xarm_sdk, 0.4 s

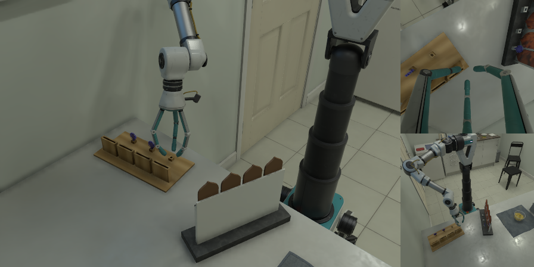R 495 -358 892, 27 14 -95, 85 43 30, 36, tips 0 -25 199, 22 12 200, -21 12 200. Base. Camera 1206 256 1682, -65 -46 -61, -57 82 -1
arm.set_servo_cartesian([495.2, -358.2, 892.4, 162.3, -0.2, 117.1])
arm.set_gripper_position(177)
arm.move_thumb(0.0, -24.7, 199.5)
arm.move_index(21.6, 12.1, 199.6)
arm.move_middle(-21.1, 12.2, 199.6)
base.move(0.0, 0.0, 0.0)

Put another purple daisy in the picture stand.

arm.set_servo_cartesian([446.4, -470.3, 888.6, 164.5, -0.2, 98.5])
arm.move_thumb(0.0, -24.9, 199.5)
arm.move_index(21.9, 12.1, 199.9)
arm.move_middle(-21.0, 12.2, 199.6)
base.move(0.0, -0.2, 0.0)
